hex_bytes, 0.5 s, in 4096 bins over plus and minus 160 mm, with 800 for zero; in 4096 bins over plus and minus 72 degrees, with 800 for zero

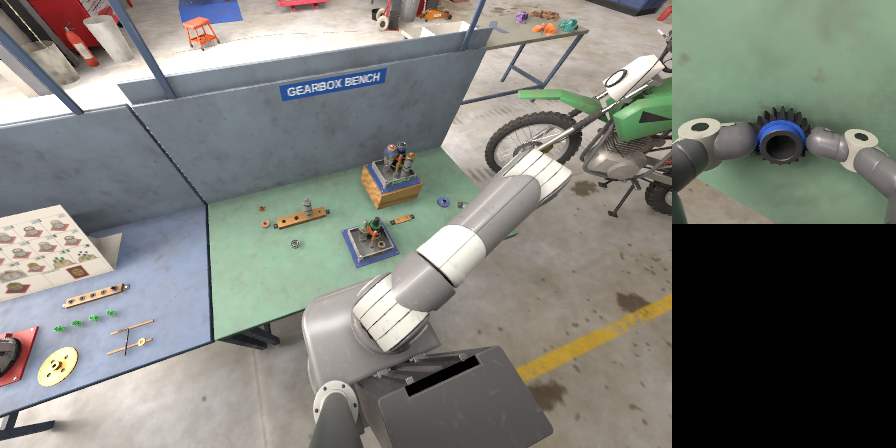R 604 888 530, 1 100 0, 52 0 85, 34, tips 0 -31 158, 30 125 157, 0 26 160, -30 120 161. Base. Head -19 58. Camera 892, 0 84 54, 100 0 0

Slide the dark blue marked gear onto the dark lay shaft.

800800800800800800E3E8008827D380077886880075279D80074988E800800800800800
